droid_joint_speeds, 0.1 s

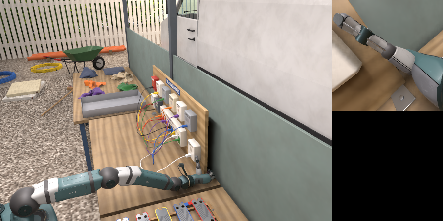R joints 14 83 38 -23 80, 937 -190 30, 90 38 -21, 40 -92 5, 29, tips 122 2 32, 21 46 119, 5 48 120. Torso joints 498. Base. Camera 7 -1052 964, 55 73 -40, 79 -61 -4

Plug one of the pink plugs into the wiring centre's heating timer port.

[-0.03, 0.05, -0.25, 0.35, 0.29, 0.69, 0.000, 0.000, 0.000, 0.000, 0.000, 0.000, -0.006, -0.011, -0.013, 0.000, 0.000, 0.000, 0.00]
